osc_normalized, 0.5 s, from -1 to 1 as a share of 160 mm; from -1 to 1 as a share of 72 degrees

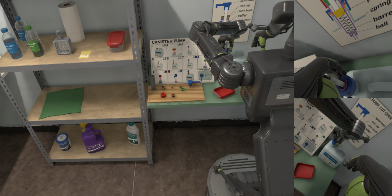R 281 2 1078, 0 0 -100, 100 0 0, 96, tips 15 -12 123, 21 106 124, 4 106 125, -13 107 122, -28 104 102. L 570 65 928, 0 -1 -100, -91 -41 0, 50, tips 15 -14 124, 24 -79 126, 6 -79 125, -10 -40 66, -21 -39 60. Base. Camera -793 560 1742, 76 3 -65, -4 -100 -9

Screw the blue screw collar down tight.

[0.001, -0.008, 0.000, 0.000, 0.000, 0.000, -1.00, 0.000, 0.000, 0.000, 0.000, 0.000, 0.000, 0.000, 0.000, 0.000, 0.000, 0.000, 0.000, 0.000, 0.000, 0.000, -0.002, -0.004, -0.002, 0.001, 0.004, 0.533, -0.04, 0.000, 0.000, 0.000, 0.000, 0.000, 0.000, 0.000, 0.000, 0.000, 0.000, 0.000, 0.000, 0.000, 0.000, 0.000, 0.000, 0.000, 0.000]
